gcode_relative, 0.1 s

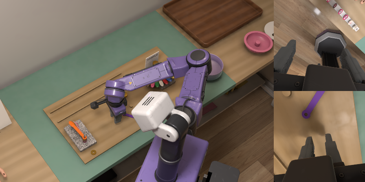R 365 -357 50, 1 -5 -100, -77 64 -4, 26. L 520 266 326, 0 0 -100, 0 -100 0, 94. Base. Camera -48 624 1655, 19 -57 -80, -93 -37 4

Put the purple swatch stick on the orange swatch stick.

T1 G91 G1 X-10.6 Y-13.0 Z-3.0 A0.7 B-0.1 C-11.0 S26.0
